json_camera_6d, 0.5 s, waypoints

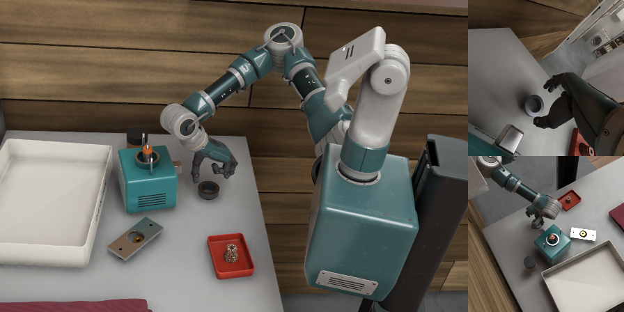R -60 51 1415, -11 81 58, 90 -17 40, 69, tips 15 5 125, 23 89 126, 7 88 125, -10 40 66, -21 39 60. Base. Camera 953, 11 -80 -59
{"arm": {"position": [-0.060, 0.051, 1.415], "rotation": [-0.427, -0.564, 0.707, 0.898, -0.174, 0.404], "gripper": 0.069, "thumb": [0.015, 0.005, 0.125], "index": [0.023, 0.089, 0.126], "middle": [0.007, 0.088, 0.125], "ring": [-0.010, 0.040, 0.066], "little": [-0.021, 0.039, 0.060]}, "base": [0.000, 0.000, 0.000]}

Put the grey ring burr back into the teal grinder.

{"arm": {"position": [-0.063, 0.065, 1.427], "rotation": [-0.423, -0.562, 0.711, 0.900, -0.170, 0.401], "gripper": 0.069, "thumb": [0.015, 0.005, 0.125], "index": [0.023, 0.089, 0.126], "middle": [0.006, 0.089, 0.125], "ring": [-0.010, 0.041, 0.065], "little": [-0.021, 0.039, 0.060]}, "base": [0.000, 0.000, 0.000]}
